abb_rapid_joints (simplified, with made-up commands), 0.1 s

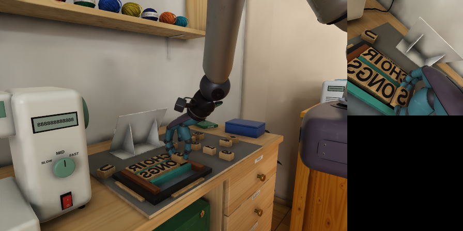R joints -45 49 -37 126 -26 -26 53, 480 76 819, 0 -1 -100, 100 1 0, 38, tips 16 19 125, 24 72 125, 6 72 126, -10 43 56, -22 42 51. Torso joints 685. Base. Camera 63 521 1062, 69 -70 -20, -72 -70 -1
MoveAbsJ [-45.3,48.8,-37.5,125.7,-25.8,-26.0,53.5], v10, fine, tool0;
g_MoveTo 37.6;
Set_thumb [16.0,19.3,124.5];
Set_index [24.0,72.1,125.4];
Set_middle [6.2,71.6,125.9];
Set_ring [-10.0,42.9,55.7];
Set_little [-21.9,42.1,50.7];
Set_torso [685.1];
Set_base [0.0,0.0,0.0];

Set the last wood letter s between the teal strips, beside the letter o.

MoveAbsJ [-45.5,49.2,-37.4,125.7,-25.4,-26.1,53.5], v20, fine, tool0;
g_MoveTo 23.0;
Set_thumb [17.0,31.4,122.5];
Set_index [22.6,66.5,124.3];
Set_middle [6.1,65.8,124.4];
Set_ring [-10.2,43.2,55.6];
Set_little [-21.6,42.1,50.6];
Set_base [0.0,-0.2,0.0];
